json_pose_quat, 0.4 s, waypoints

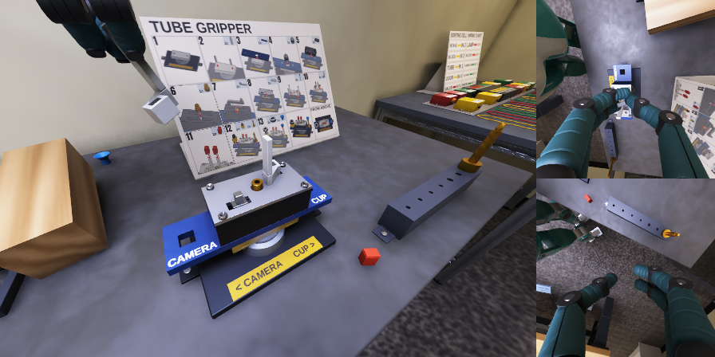R 329 -329 275, 0 -1 -100, 85 -53 0, 22, tips 0 -20 145, 12 19 146, -12 20 147. L 347 103 239, -13 -6 -99, 91 39 -14, 0, tips 0 8 146, 12 -1 144, -12 -13 147. Base. Head 0 38. Camera 194 0 236, 79 0 -61, 0 -100 0
{"right": {"position": [0.329, -0.329, 0.275], "rotation": [0.004, 0.874, 0.485, -0.005], "gripper": 0.022, "thumb": [0.000, -0.020, 0.145], "index": [0.012, 0.019, 0.146], "middle": [-0.012, 0.020, 0.147]}, "left": {"position": [0.347, 0.103, 0.239], "rotation": [0.038, -0.551, -0.831, 0.059], "gripper": 0.000, "thumb": [0.000, 0.008, 0.146], "index": [0.012, -0.001, 0.144], "middle": [-0.012, -0.013, 0.147]}, "base": [0.000, 0.000, 0.000], "head": [-0.002, 0.659]}

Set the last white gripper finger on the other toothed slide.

{"right": {"position": [0.329, -0.329, 0.274], "rotation": [0.003, 0.874, 0.486, -0.004], "thumb": [0.000, -0.019, 0.146]}, "left": {"position": [0.354, 0.036, 0.186], "rotation": [0.058, -0.711, -0.697, 0.070], "thumb": [0.000, 0.000, 0.142], "middle": [-0.012, 0.001, 0.142]}}
